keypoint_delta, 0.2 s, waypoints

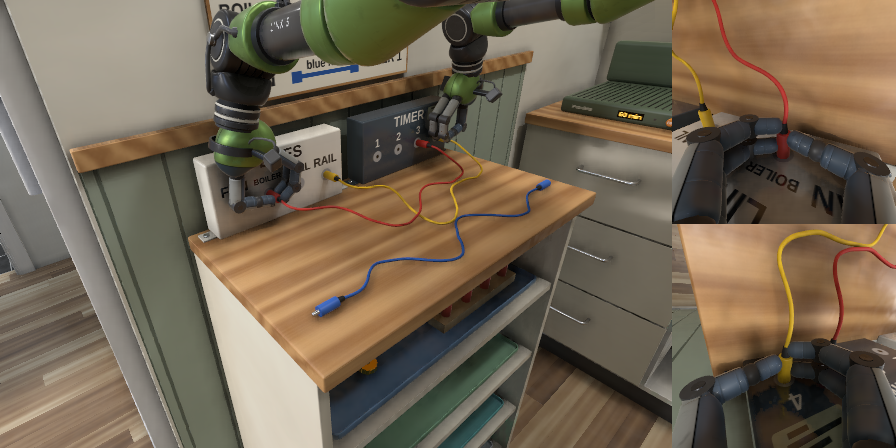R 218 290 839, -32 92 -25, -62 -40 -68, 5, tips 0 -11 126, 12 12 130, -12 12 131. L -102 289 581, 30 91 28, -75 41 -52, 5, tips 0 11 126, 12 -10 130, -12 -12 131. Base. Camera 332, -2 50 87, 100 4 0

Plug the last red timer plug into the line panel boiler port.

R500500500498498496504502503t500513492i500489493m500487492 L501500500504498501496502496t500487491i500512493m500514492
